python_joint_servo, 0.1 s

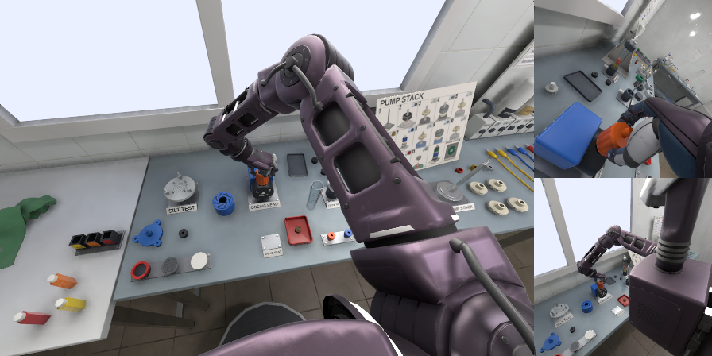R joints 107 5 -144 80 110 -81 163, 505 -132 135, 1 -1 -100, -24 -97 1, 33, tips 12 15 105, 20 61 105, 5 61 105, -9 36 47, -19 35 43. Torso joints 765. Base. Head -18 52. Camera 123 -24 619, 59 -19 -79, -31 -95 0
arm.servo_j([1.861, 0.095, -2.508, 1.400, 1.913, -1.414, 2.846])
arm.gripper.move(0.033)
arm.move_thumb(0.012, 0.015, 0.105)
arm.move_index(0.020, 0.061, 0.105)
arm.move_middle(0.005, 0.061, 0.105)
arm.move_ring(-0.009, 0.036, 0.047)
arm.move_little(-0.019, 0.035, 0.043)
torso.move(0.765)
base.move(0.000, 0.000, 0.000)
head.move(-0.313, 0.907)

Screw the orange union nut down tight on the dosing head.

arm.servo_j([1.859, 0.095, -2.506, 1.392, 1.918, -1.419, 2.839])
arm.gripper.move(0.019)
arm.move_thumb(0.014, 0.027, 0.103)
arm.move_index(0.019, 0.055, 0.104)
arm.move_middle(0.005, 0.055, 0.104)
arm.move_little(-0.018, 0.035, 0.042)
head.move(-0.312, 0.906)
